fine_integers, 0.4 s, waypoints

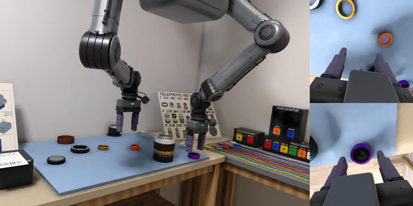R 19 -194 54, 0 0 -100, -2 -100 0, 68. L 205 42 119, -1 0 -100, -1 -100 0, 64. Base. Camera -604 655 334, 73 -68 -10, -68 -73 9
1884,-19402,5426,31389,-252,69,6779,20451,4181,11886,31414,-212,-91,6400,0,0,0

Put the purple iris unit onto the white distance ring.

1883,-19409,5423,31395,-253,60,6779,28520,9769,5175,31445,-201,0,6400,0,6,1
